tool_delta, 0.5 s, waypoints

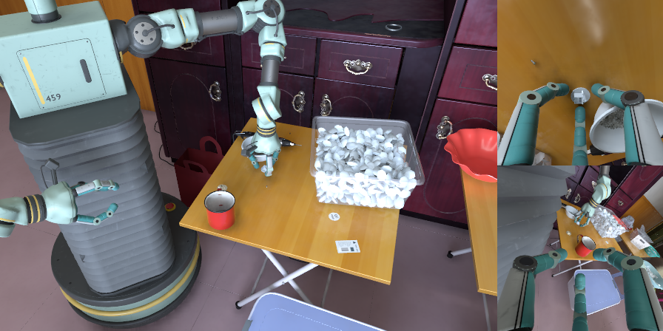R -358 644 682, 72 34 61, 66 -5 -75, 46, tips 0 -31 147, 27 16 146, -27 16 147. L 27 843 1008, -3 100 7, -95 -5 30, 40, tips 0 29 147, 24 -14 147, -24 -14 147. Camera 1410, -2 64 77, 100 3 0

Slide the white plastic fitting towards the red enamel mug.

R500500500500500500501t500500500i500500500m500500500 L500500500500500501480t500489497i488506496m511506496
